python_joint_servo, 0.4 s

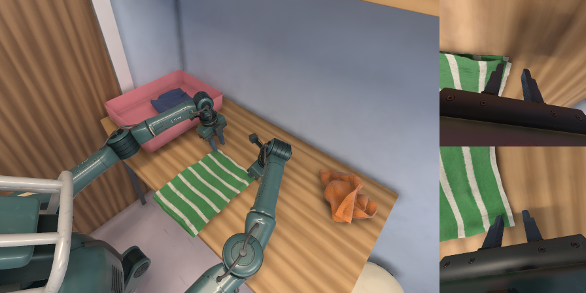R joints 99 9 -87 33 -72 83 -66, 661 -70 792, 14 37 -92, 99 0 15, 34. L joints 94 9 -68 33 -97 93 113, 663 118 790, 14 -24 -96, 99 0 15, 33. Torso joints 107. Base. Camera 183 -340 1475, 50 47 -72, 70 -72 2
right.servo_j([1.726, 0.149, -1.516, 0.580, -1.265, 1.446, -1.155])
right.gripper.move(0.034)
left.servo_j([1.647, 0.159, -1.186, 0.574, -1.702, 1.621, 1.966])
left.gripper.move(0.033)
torso.move(0.107)
base.move(0.000, 0.000, 0.000)

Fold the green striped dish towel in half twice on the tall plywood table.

right.servo_j([1.739, 0.127, -1.515, 0.537, -1.284, 1.405, -1.195])
right.gripper.move(0.043)
left.servo_j([1.667, 0.145, -1.190, 0.543, -1.721, 1.568, 1.935])
left.gripper.move(0.043)
